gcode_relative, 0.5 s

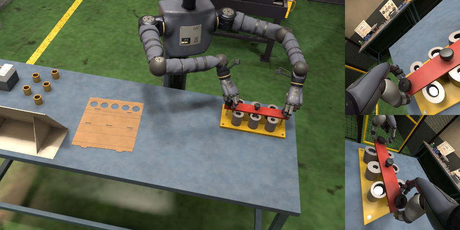R 509 106 118, 0 -1 -100, 95 31 0, 52, tips 14 12 124, 24 79 125, 6 80 125, -10 40 61, -22 40 55. L 636 366 121, 0 1 -100, -88 47 1, 52, tips 15 -13 125, 24 -81 126, 6 -80 126, -10 -41 60, -22 -40 55. Base. Camera 1677 -593 1371, -66 22 -72, 27 96 5

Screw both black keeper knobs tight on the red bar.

T1 G91 G1 X-0.2 Y0.4 Z-0.1 A0.3 B-0.1 C45.1 S50.6
T1 M100 (thumb) 0.6 1.0 -0.4
T1 M100 (ring) -0.2 0.3 2.5
T1 M100 (little) -0.2 -0.5 2.9
T2 G91 G1 X-0.4 Y-0.4 Z0.0 A0.1 B0.0 C44.9 S51.0
T2 M100 (middle) 0.0 0.2 -1.0
T2 M100 (ring) 0.1 0.7 3.6
T2 M100 (little) 0.2 0.0 2.2
